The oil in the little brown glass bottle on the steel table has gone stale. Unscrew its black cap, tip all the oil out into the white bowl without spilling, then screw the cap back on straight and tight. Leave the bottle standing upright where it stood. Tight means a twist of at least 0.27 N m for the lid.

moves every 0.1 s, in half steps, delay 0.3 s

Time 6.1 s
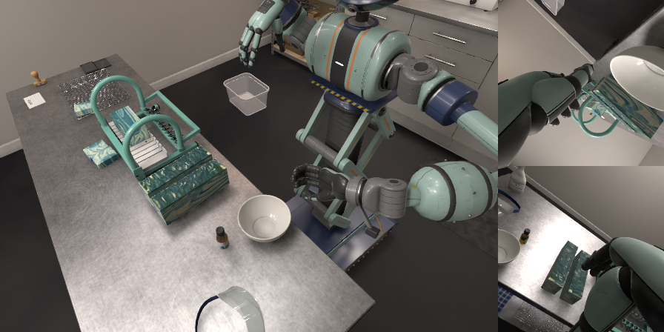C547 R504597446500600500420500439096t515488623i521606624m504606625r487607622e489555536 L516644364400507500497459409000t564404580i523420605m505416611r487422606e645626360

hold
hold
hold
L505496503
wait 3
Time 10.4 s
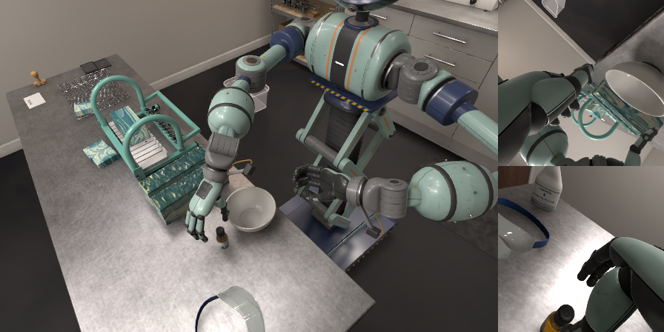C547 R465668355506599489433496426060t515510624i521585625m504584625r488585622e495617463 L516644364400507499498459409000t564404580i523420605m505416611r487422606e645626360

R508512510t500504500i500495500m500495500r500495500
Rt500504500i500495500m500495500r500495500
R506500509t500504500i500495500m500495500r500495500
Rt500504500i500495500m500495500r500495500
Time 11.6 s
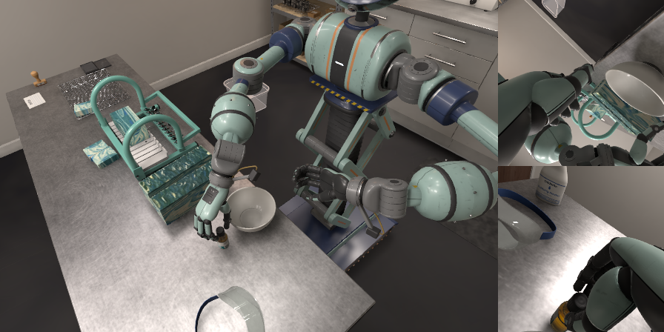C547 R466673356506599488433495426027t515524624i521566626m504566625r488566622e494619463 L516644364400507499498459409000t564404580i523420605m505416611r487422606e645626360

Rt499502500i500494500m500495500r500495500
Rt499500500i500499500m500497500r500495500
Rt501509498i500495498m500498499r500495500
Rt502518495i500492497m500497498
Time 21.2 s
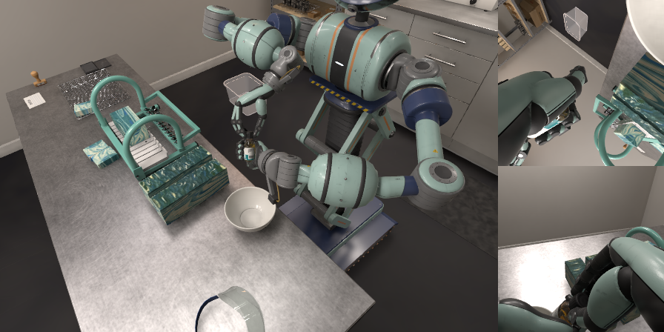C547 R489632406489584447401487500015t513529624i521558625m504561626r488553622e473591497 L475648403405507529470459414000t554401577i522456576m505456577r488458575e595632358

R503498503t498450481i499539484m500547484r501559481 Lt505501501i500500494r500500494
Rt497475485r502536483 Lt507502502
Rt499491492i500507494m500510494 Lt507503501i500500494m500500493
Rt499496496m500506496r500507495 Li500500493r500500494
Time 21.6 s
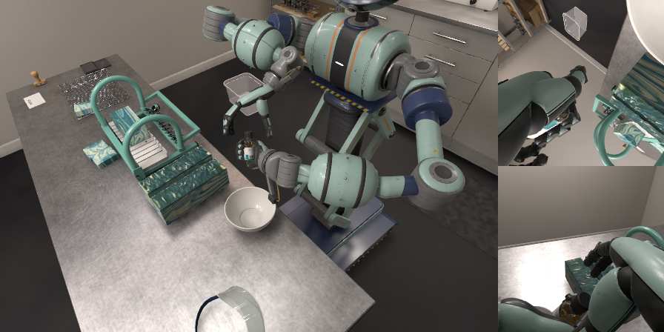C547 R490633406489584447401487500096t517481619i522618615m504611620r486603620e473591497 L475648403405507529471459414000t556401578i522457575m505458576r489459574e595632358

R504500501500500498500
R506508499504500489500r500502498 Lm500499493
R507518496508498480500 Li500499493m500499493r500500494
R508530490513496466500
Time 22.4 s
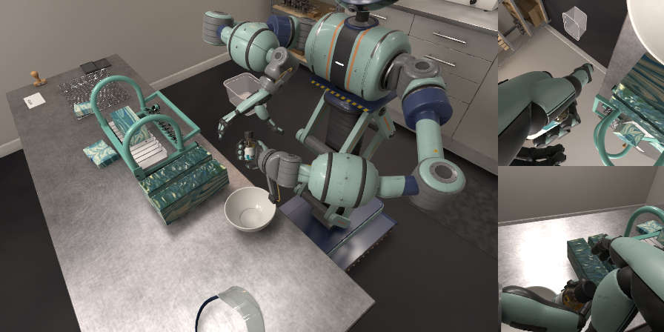C547 R491638405507588453400507499096t515464606i521629607m504630608r488631604e471594497 L475648403405507529471459414000t564404579i522460573m505460574r489462572e595632358

R504524491 Li500499493r500499494
R502524491500500500500
R500526490 Li500499494m500498494r500499495
R497528488
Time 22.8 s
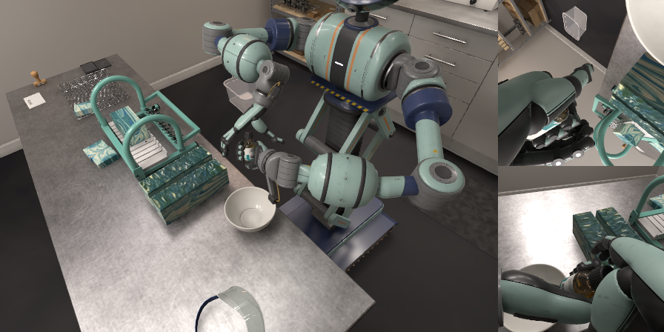C547 R492647401519588457402520498096t515464606i521629607m504630608r488631604e470601495 L475648403405507529471459414000t565404579i522460573m505461573r489463572e595632358

R497532488 Li500499497m500499497r500499497
R499534488 Li500499496m500499496
R502532489
R503528493
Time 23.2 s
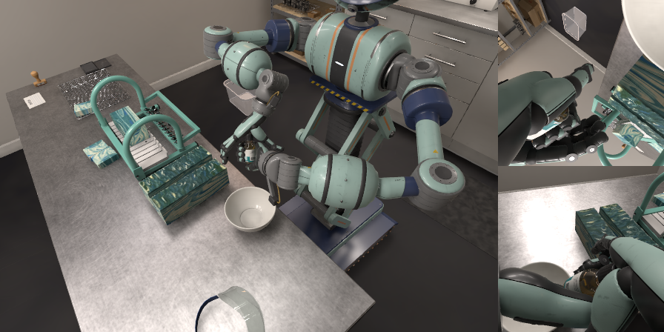C547 R491652399518588457402519498096t515464606i521629607m504630608r488631604e470604493 L475650402404507529471459414000t565405579i522461573m505461573r489463572e596632358

Rt501500500 Li500498492m500498491r499499493
R505524497
hold
R505524495 Li500498493
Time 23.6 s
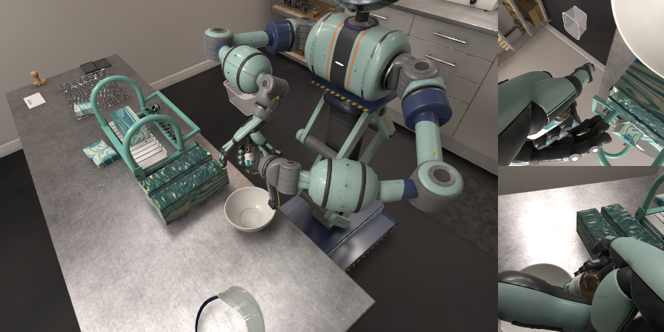C547 R490654398517588455402518499096t515464606i521629607m504630608r488631604e470606493 L475651401405506529471459414000t566405579i522461573m505462574r489463573e596634358

R504536491505498495500 L504476516496498493500r500499493
R503548485 L504478518494496491500
R502554483 L502474520492496492500
R503556485505496495500 L501468524492496492500
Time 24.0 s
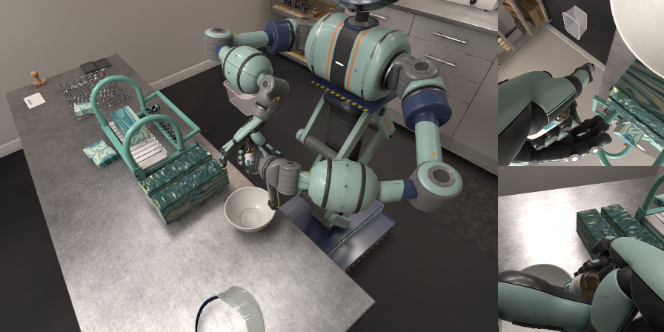C547 R490655397516588455402517499096t516464606i521629607m504630608r488631604e471606492 L475652401405506530470459414000t566405579i522462572m506462573r489463571e596635358

R503552487508486500500 L502464528492494490500
R504548491511474504500 L503460530489494488500
R504544491510468508500 L503458530487494487500i500498493
R505546493510464510500t498500500 L503460530486494485500m499498492r499499493
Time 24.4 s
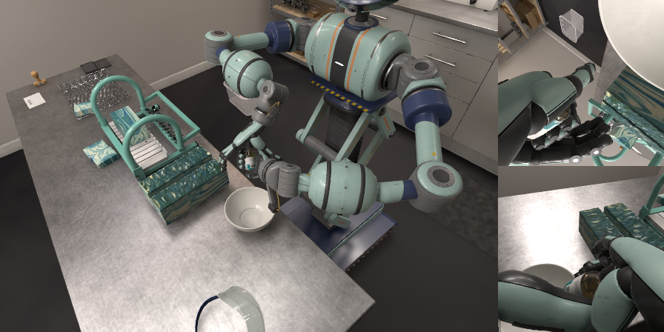C547 R490657396515587454401516497096t515464606i521629607m504630608r488631604e471608491 L474654400405507529471457415000t567406579i522462572m506462573r489464571e596635358

R505546493512462510500 L505460530486494485500
R504546491515462511500t495501500 L503460532486494485500i500498492m499497492r500498493
R503544493515464511500 L503460530488496484500r500498493
R503546493512468510500t495501500 L505460532488496484500m500497492r500498493
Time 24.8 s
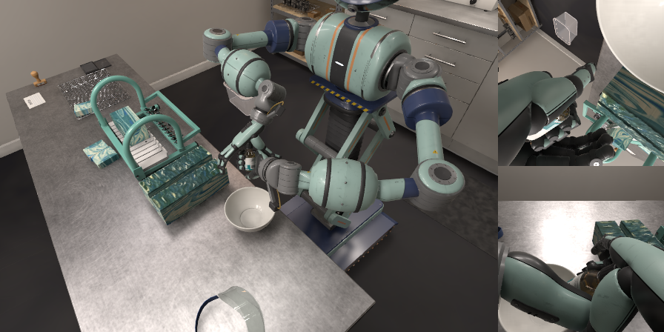C547 R489657396515590458403506477096t518463606i521629607m504630608r488631604e469607494 L474654399404509526472453416000t568406579i522462572m506463572r489466569e596633358

R503546493512478506500t495501501 Li500498492
Rt495501501
Lm500497492r499498493
Rt496501500
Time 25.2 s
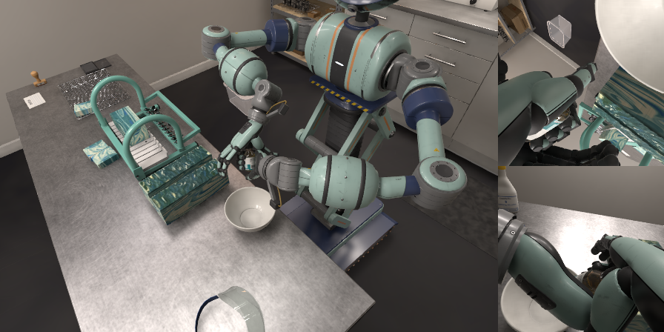C547 R489657396514592463410496456096t516463606i521629607m504630608r488631604e468606498 L474655399404511525473450418000t569407579i522463571m505464571r489467568e596631357

R503544493512494497500 L503460532
R503544493513486501500 L502460534499498486500r500498493
R503544493513478505500 L502458536504500489500
R503544493514472507500 L502458538506500492500m499497492
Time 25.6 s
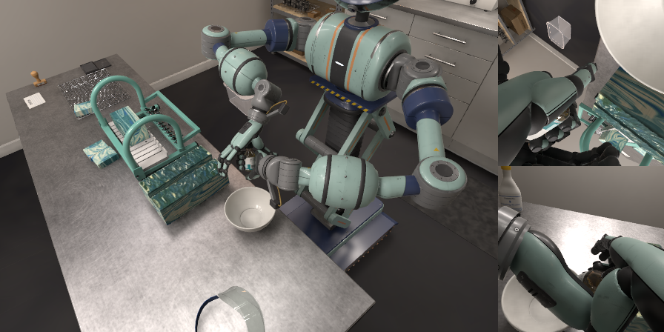C547 R489657396514592463411496455096t515464606i521629607m504630608r488631604e467606498 L474655399404511525473450418000t569407579i522463571m506464571r489467567e596631357

R501544494514470509500t497501500 L502458538506500492500
R499546494513466513500 L504460534m500497491
R497544497511464514500
R495544497511464512500 L507462531494496483500r500498493
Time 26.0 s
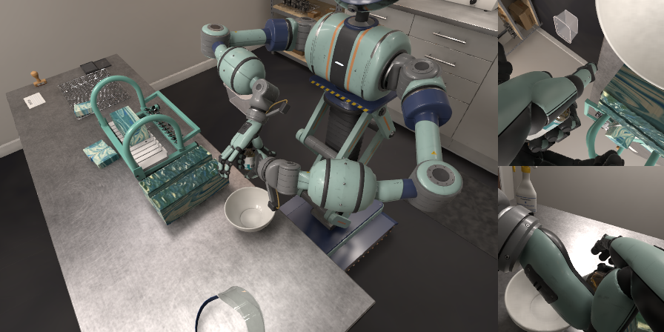C547 R490657396513593467418491443096t514464606i521629607m504630608r488631604e467606500 L474654401404506528473455415000t569407579i522463571m505464571r489467567e595634358

R495544497511464512500 Li500497492
R495544495511462514500
R495544495511464514500 Lr500498493
R495544495513466511500 L507462529
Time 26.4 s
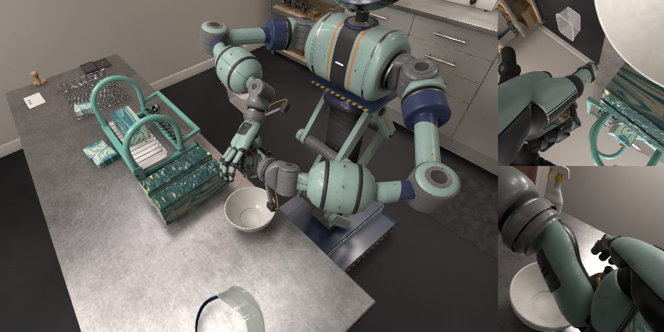C547 R489658396508596472436483425096t516463606i521629607m504630608r488631604e466605502 L473654401404505528473456415000t569407579i522464571m505465570r489468566e595636358

R497542497512472508500 Li500497492
R497542497511482502500 Lm499496491
Li500497492
hold
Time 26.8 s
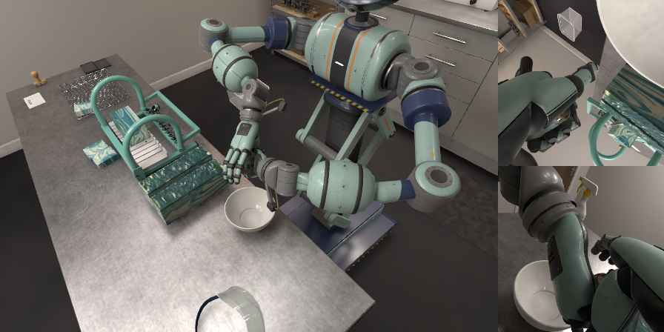C547 R489658396502597475459478412096t515463606i521629607m504630608r488631604e465603505 L473654401404506528472457414000t569407579i522464570m506465570r489468565e595635358

Li500497491m500496491r499497493
R498546498512494497500
R498544498513482503500e504512481
R498544498514472507500e504506483
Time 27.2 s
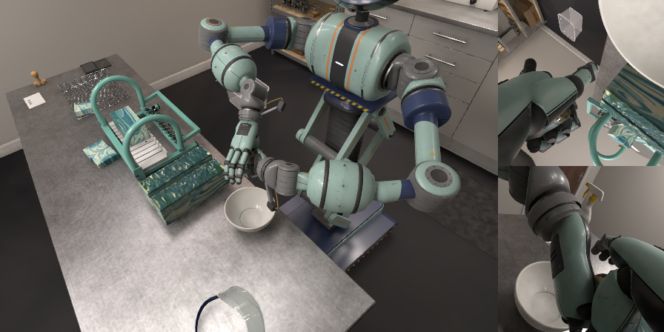C547 R489657396502597474461477411096t515463606i521629607m504630608r488631604e465603506 L473654401404507528472457414000t569407579i522465570m505466570r489469565e595635358

R497542497513478505500 Lr500497493
Lm500496491
R498544498512494497500 Lr500497493
hold
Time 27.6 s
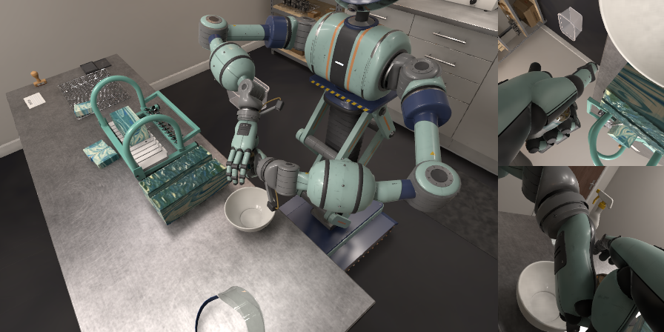C547 R488657396499597475472476407096t515463606i521629607m504630608r488631604e465602507 L473654401404507528472457414000t569407579i522466569m506466569r489469564e595635358

Rt498502501 L507464531492498490500i500496491
R498542500
R499530506 L507464531494498491500t495497501
R499514513 L507464529498500490500m499496491
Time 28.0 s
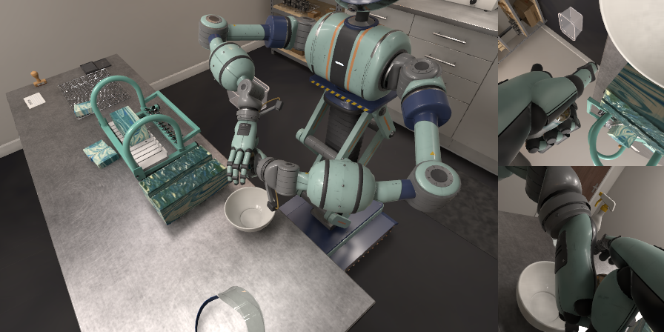C547 R488657396498597475474475407096t515463606i521629607m504630608r488631604e465601507 L473654401404507528472457414000t569407579i522466569m506467568r489469563e595635358

R500500518 L508466525498500490500
R501490522 L509472521498498492500
R504480526 L509478514499500496500
R504468528t498500500 L510486506501500496500i501496491r500498493
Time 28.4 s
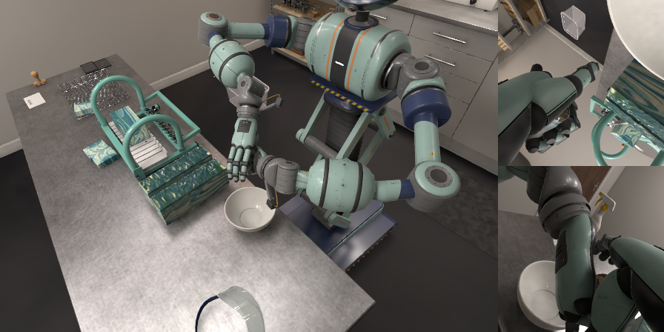C547 R488655398498597477474477406096t515464606i521629607m504630608r488631604e465599509 L473651403404506529471459413000t571408580i522466569m505467568r489469563e594634358

R504454528500496498500 L508494500
R506442527494498499500t500499500 L504498501500502498500i501496492
R510438524482500504500t502499500 Lm501496492r500498494
R509438521473502506500 L503498503500500500500i500497493r500498495
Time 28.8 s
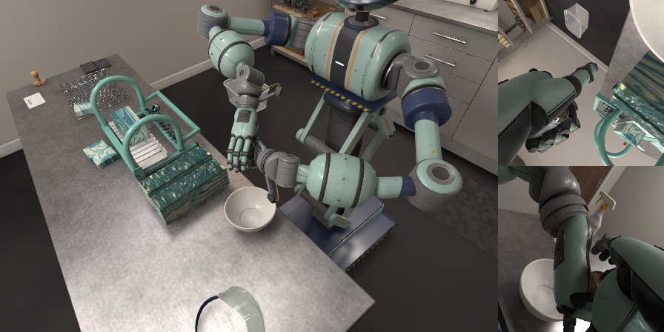C547 R489649403499598479474480405096t513465607i521629607m504630608r488631604e466595512 L474649404404507528471461413000t569407580i522466569m505467568r488469563e595633358

R509448514473514500500t501499499
R508460508478530493500
R505478503485552481500 L502498502
R502494502493572469500e511500440
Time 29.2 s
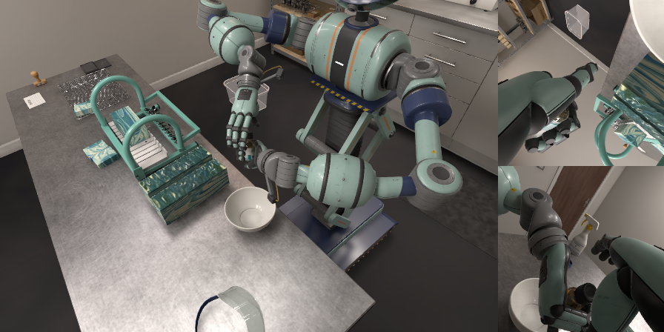C547 R490636407496594465473465410096t515464607i521629607m504630608r488631604e465593520 L474649404405507529471461413000t569407580i521466569m505467568r488468563e595633358

R502500502496582462500
R503500505496582462500
R504502507496580464500
R502502508499576467500
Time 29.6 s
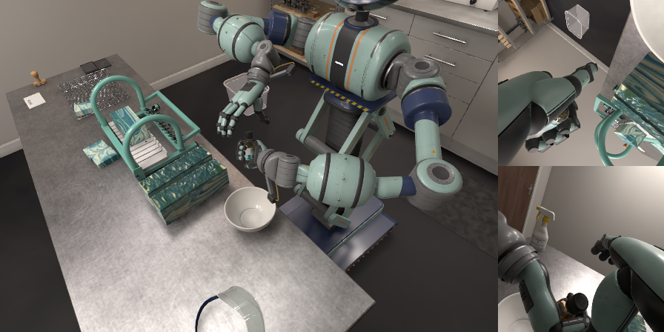C547 R490632407495591458432466435096t515464606i521629607m504630608r488631604e465593516 L474649404405507529471461413000t569407580i521466569m505467568r488468564e595633358

R504502507498558474500
R503502505498536484500
R503500503500518492500
hold
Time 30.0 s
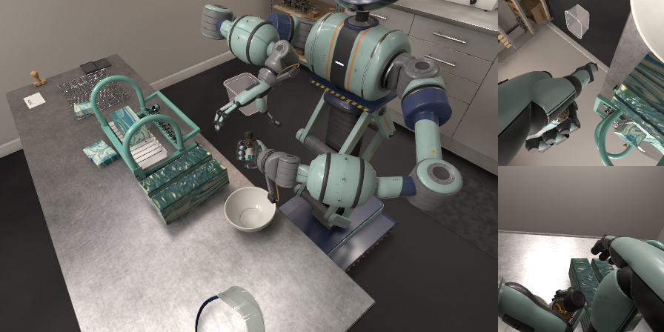C547 R489632408494590458402488486096t515464606i521629607m504630608r488631604e471591501 L474649404405507529471461413000t569407580i521466569m505467568r488468564e595633358

hold
hold
R503510497501500494500
R506522492500500484500
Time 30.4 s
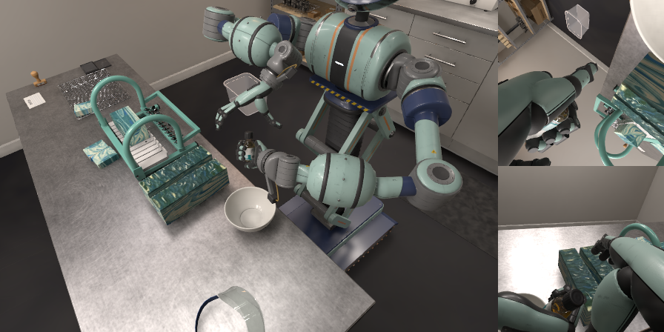C547 R489633408495591458400493498096t515464606i521629607m504630608r488631604e473591497 L474649404405507529471461413000t569407580i521466569m505467568r488468564e595633358

R507534486500500471500
R506542482498500466500
R506546480498500472500
R504546481498500484500
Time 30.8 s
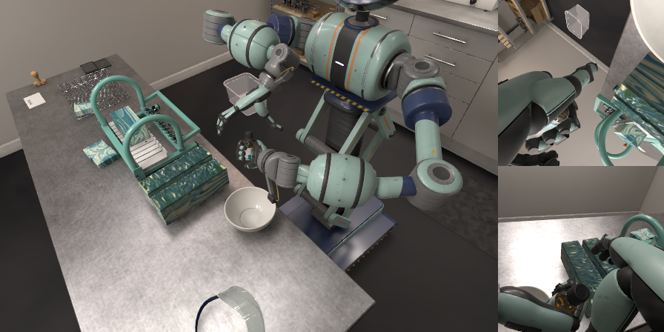C547 R490636407502591458400502498096t515464606i521629607m504630608r488631604e472593496 L474649404405507529471461413000t569407580i521466569m505467568r488468564e595633358

R505538485498500492500
R503528487
R502524489
R500526490
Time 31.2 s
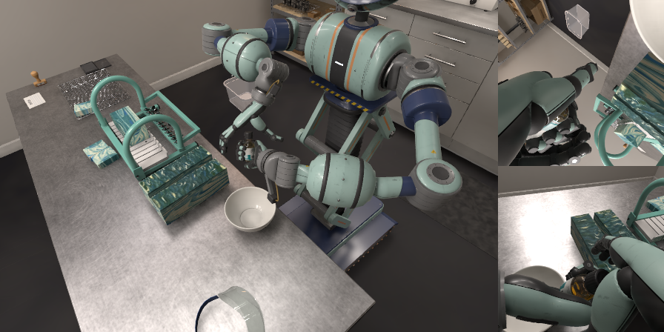C547 R491647402518589458402520498096t515464606i521629607m504630608r488631604e469602496 L474649404405507529471461413000t569407580i521466569m505467568r488468564e595633358

R497528488
R497532488t501500500 Li501499497m500498497r500498498
R497536488
R498536490
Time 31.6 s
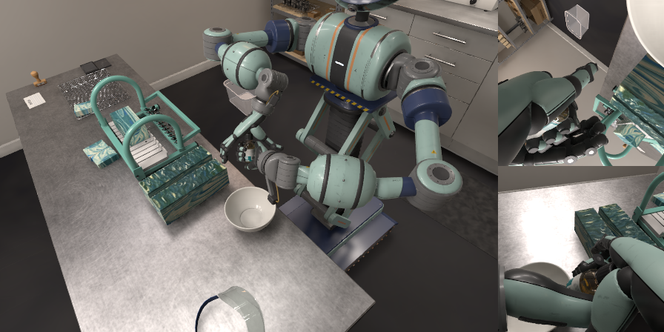C547 R491652400518588456402520498096t515463606i521629607m504630608r488631604e470606494 L474650403405507529471461413000t569407580i521466569m505467568r488468564e595633358

R501532494 Lm500498496r500498497
R503528495 Li500496490m500496489r500498490
hold
hold
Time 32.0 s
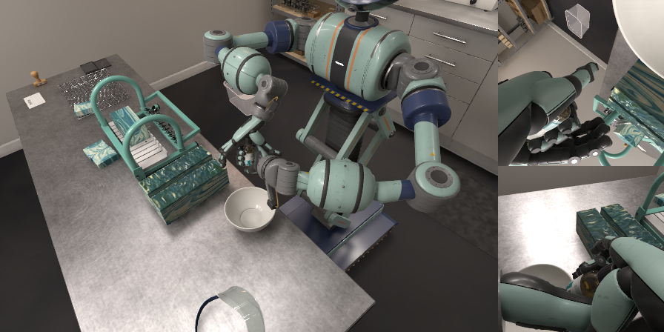C547 R490654398517588455402518499096t516463606i521629607m504630608r488631604e470608493 L474652402405505530471461413000t570407580i522466570m505467570r489468566e595636358

R502538491 L504472520
R501548485t499500501 L503474522497498497500
R501554485 L503470524497498495500
R503554485 L503466524494498493500
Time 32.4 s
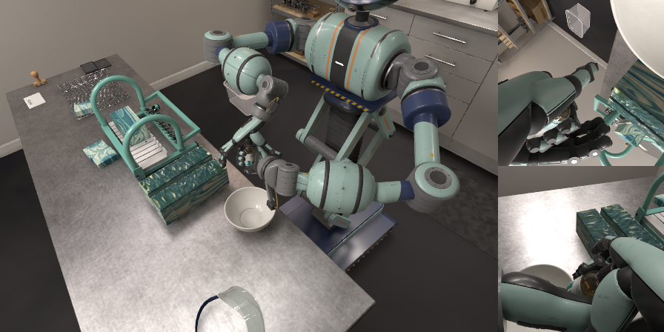C547 R490654398516588455401517499096t516463606i521629607m504630608r488631604e470608493 L474652402405505530471461413000t570407580i522466569m506467569r489468565e595636359

R503550487509490496500t500501500 L504462526492496492500
R504548489510482498500 L504458528490494490500
R503546493510480500500 L505458530490494490500
R503546493511478502500t499501500 L505458532487494489500
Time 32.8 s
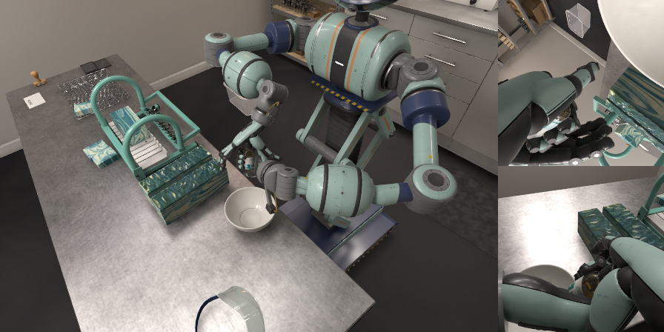C547 R489657396515588454401516498096t514463607i521629607m504630608r488631604e470609492 L473654401405504531470461413000t571408579i522466569m506467569r489468564e595638359

R502546491511476502500 L505458532487494487500
R504546491513474501500 L505458532489496486500
R502546491513476501500 L506460534489496486500
R503544493513478501500
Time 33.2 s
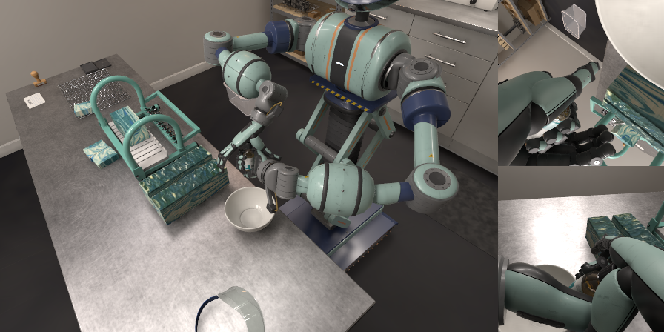C547 R489657396514589456401509486096t516463606i521629607m504630608r488631604e469609493 L473654401404504529472459413000t571408579i522466568m506467568r489469563e595637359

R505544493512484499500t496501501 L506458534489498486500
hold
R502546491513492495500t495502501 Lr500497493
Rt495501500
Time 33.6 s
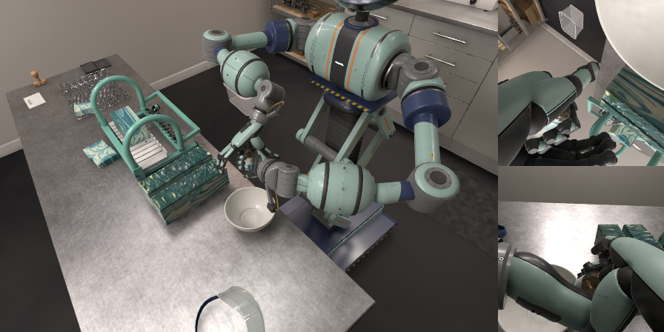C547 R489657396514590459403504474096t518463606i521629607m504630608r488631604e468608495 L473654401404505528473458414000t571408579i522466568m506467568r489470563e595636359

R503546493t494501500
R503546493513492495500
R503546493512484499500 L506458534493498487500
R503546493513476503500t494502500 L506456534495500489500
